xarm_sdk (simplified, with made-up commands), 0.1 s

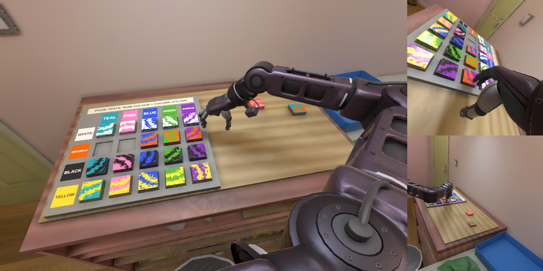R 434 -280 964, 0 0 -100, 69 72 0, 61, tips 13 3 105, 20 76 105, 5 76 105, -8 34 55, -18 34 49. Base. Head -31 50. Camera 117 -43 1377, 56 -33 -76, -52 -86 0
arm.set_servo_cartesian([433.8, -280.3, 964.3, 180.0, -0.1, 136.2])
arm.set_gripper_position(639)
arm.move_thumb(13.0, 2.7, 104.8)
arm.move_index(20.2, 75.8, 105.1)
arm.move_middle(5.1, 76.0, 105.1)
arm.move_ring(-8.4, 34.0, 55.4)
arm.move_little(-18.0, 33.8, 49.2)
base.move(0.0, 0.0, 0.0)
head.move(-31.2, 49.5)

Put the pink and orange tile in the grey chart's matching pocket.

arm.set_servo_cartesian([443.4, -320.0, 965.8, 179.9, -0.1, 125.7])
arm.set_gripper_position(637)
arm.move_thumb(13.1, 2.8, 104.8)
arm.move_index(20.2, 75.9, 105.1)
arm.move_middle(5.1, 75.8, 105.1)
arm.move_ring(-8.4, 34.6, 55.2)
arm.move_little(-18.0, 32.8, 50.0)
base.move(0.0, -0.1, 0.0)
